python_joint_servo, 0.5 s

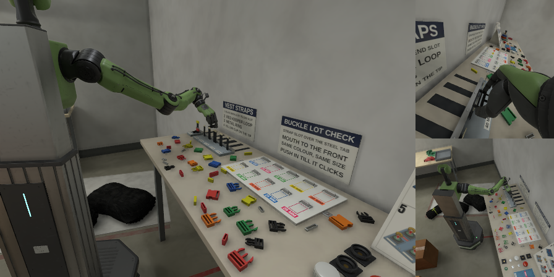R joints 30 52 57 -110 127, 365 -695 127, 5 -31 -95, -93 -37 7, 28, tips 15 14 125, 16 70 125, 6 45 62, -10 43 55. Torso joints 706. Base. Camera -798 -517 439, 94 -12 -32, -12 -99 1
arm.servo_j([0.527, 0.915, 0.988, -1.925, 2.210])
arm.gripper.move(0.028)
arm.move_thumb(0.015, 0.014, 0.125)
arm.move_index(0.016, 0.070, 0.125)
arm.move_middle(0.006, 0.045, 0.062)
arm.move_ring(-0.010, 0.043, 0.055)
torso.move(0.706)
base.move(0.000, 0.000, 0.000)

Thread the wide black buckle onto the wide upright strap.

arm.servo_j([0.520, 0.909, 0.977, -1.909, 2.218])
arm.gripper.move(0.013)
arm.move_thumb(0.015, 0.024, 0.124)
arm.move_index(0.017, 0.060, 0.123)
arm.move_middle(0.006, 0.045, 0.063)
arm.move_ring(-0.010, 0.043, 0.056)
